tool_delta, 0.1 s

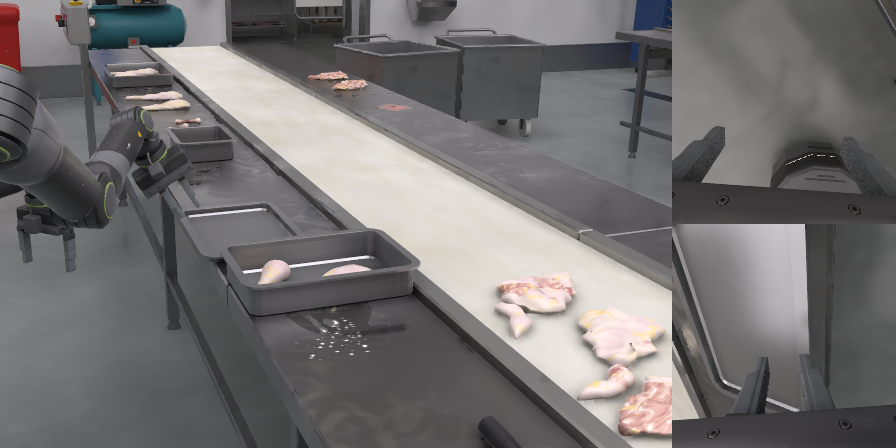R -301 530 1661, 42 86 30, -82 50 -29, 28. L -615 673 1713, 0 100 0, 91 0 -42, 110. Camera 1455, 0 32 95, 100 -1 0

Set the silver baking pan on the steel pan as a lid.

R500502505 L500500500500500500500
